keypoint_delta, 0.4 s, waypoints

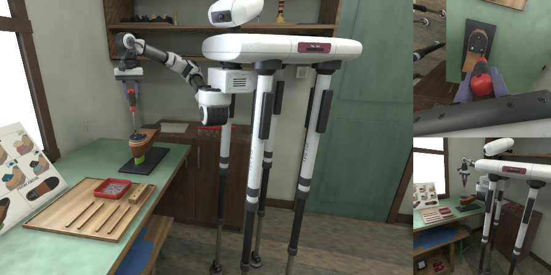R -326 185 1009, 0 100 4, -97 1 -26, 31. Base. Camera 521, 1 35 94, 100 -2 0

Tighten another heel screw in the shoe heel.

R504500501455500521530500467 B500500500
